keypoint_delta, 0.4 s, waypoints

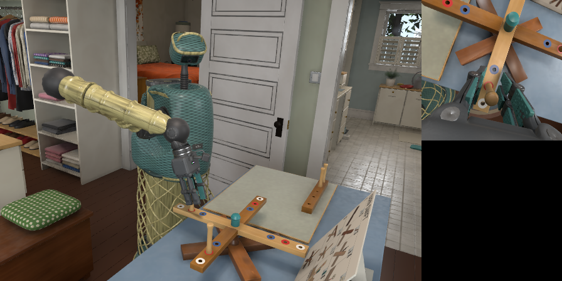R -26 526 997, 31 94 -16, -45 0 -89, 33. Base. Camera 669, 1 31 95, 100 -5 0

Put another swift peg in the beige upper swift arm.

R500492499501500504497500496 B500500500
